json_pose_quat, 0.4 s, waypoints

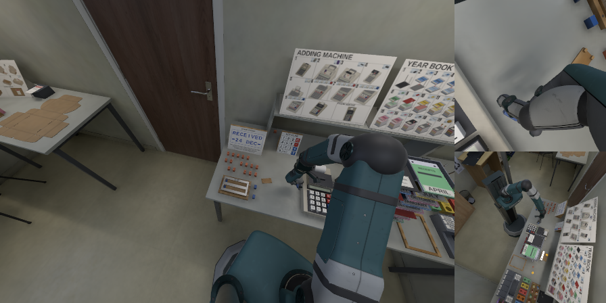R 525 132 64, 41 -45 -79, -49 62 -61, 0, tips 53 48 116, 20 48 122, 5 38 105. Base. Camera -2 219 850, 46 36 -81, 62 -79 0
{"arm": {"position": [0.525, 0.132, 0.064], "rotation": [0.124, -0.317, 0.892, -0.298], "gripper": 0.000, "thumb": [0.053, 0.048, 0.116], "index": [0.020, 0.048, 0.122], "middle": [0.005, 0.038, 0.105]}, "base": [0.000, 0.000, 0.000]}

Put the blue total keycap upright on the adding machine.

{"arm": {"position": [0.525, 0.087, 0.081], "rotation": [0.046, -0.034, 0.949, -0.309], "thumb": [0.052, 0.048, 0.116]}}
